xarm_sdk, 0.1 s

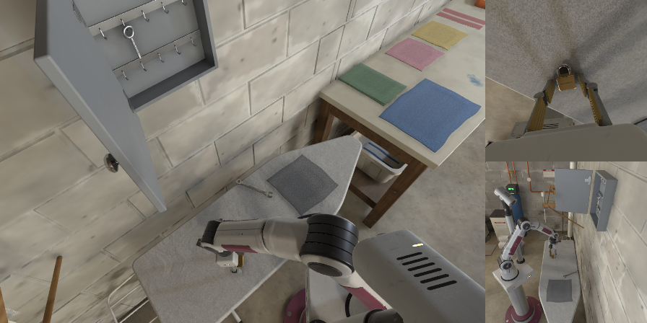R 142 453 899, 1 -13 -99, 99 10 0, 57. Camera -91 336 1892, 56 12 -82, 10 -99 -7
arm.set_servo_cartesian([142.4, 453.3, 899.2, -179.9, 7.4, 95.8])
arm.set_gripper_position(335)

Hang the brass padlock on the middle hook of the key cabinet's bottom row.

arm.set_servo_cartesian([142.3, 453.3, 898.2, -180.0, 7.4, 95.8])
arm.set_gripper_position(99)
